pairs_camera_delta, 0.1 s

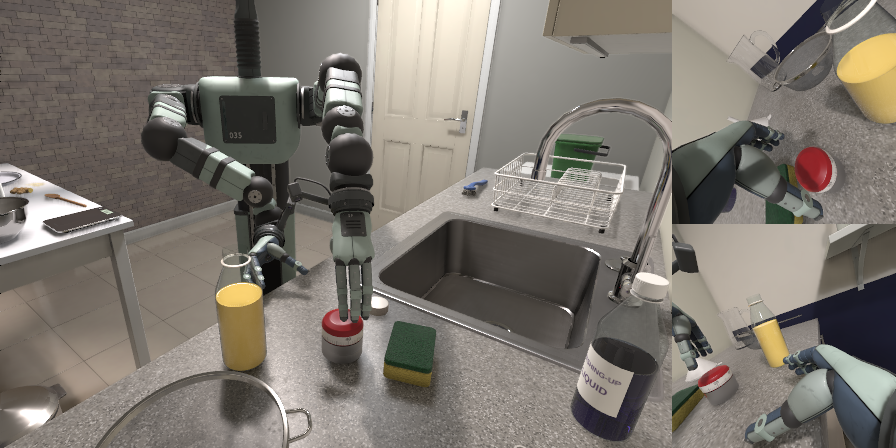R -98 99 684, 65 55 -52, -71 19 -68, 81, tips 13 -11 103, 18 88 105, 3 90 106, -10 90 102. L 12 100 540, -1 92 38, -7 -38 92, 81, tips 12 11 103, 18 -89 104, 3 -89 105, -10 -89 102. Camera 395, 1 -93 -37

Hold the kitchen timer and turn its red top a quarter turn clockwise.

R: thumb thumb_x=+0 thumb_y=+0 thumb_z=+1 index index_x=+0 index_y=+1 index_z=+0 middle middle_x=+0 middle_y=+0 middle_z=+0 ring ring_x=+0 ring_y=+0 ring_z=+0 | L: position x=-2 y=+16 z=+5 grip=-3 thumb thumb_x=+0 thumb_y=-6 thumb_z=+1 index index_x=+0 index_y=+5 index_z=+1 middle middle_x=+0 middle_y=+5 middle_z=+0 ring ring_x=+0 ring_y=+6 ring_z=+0
